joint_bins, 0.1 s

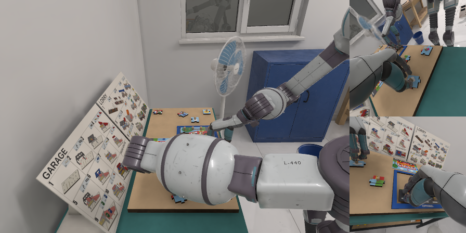R joints 37 26 -53 118 -4 -86 74, 595 -2 865, 17 15 -97, 96 -25 13, 0, tips 22 47 153, 34 68 154, 9 67 154. L joints 78 36 -76 60 111 -86 -103, 729 238 871, -2 -3 -100, 51 86 -3, 17, tips 22 -39 153, 33 -77 155, 9 -77 154. Torso joints 538. Base. Camera 648 749 1451, 14 -86 -50, -99 -15 -3

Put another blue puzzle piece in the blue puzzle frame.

127 129 128 128 126 131 130 0 128 128 128 128 128 128 128 128 128 127 128 128 127 127 129 127 19 128 125 128 128 130 128 128 130 128 128 128 128 128
